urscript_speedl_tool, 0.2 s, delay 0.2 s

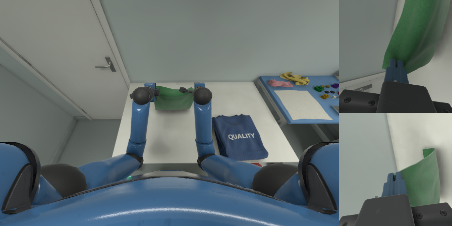R 167 504 487, 13 63 76, 0 77 -64, 4. L -86 502 486, 13 63 76, 0 77 -64, 2. Base. Head 0 57. Camera 1632, 0 84 54, 100 0 0

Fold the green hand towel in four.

speedl(in_tool([0.009, 0.150, -0.031, -0.20, 0.00, -0.03]), a=5) # right
rq_move(255) # right
speedl(in_tool([0.003, 0.152, -0.030, -0.25, 0.00, -0.04]), a=5) # left
rq_move(255) # left
set_base([0.000, 0.000, 0.00])
set_head([0.00, 0.00])
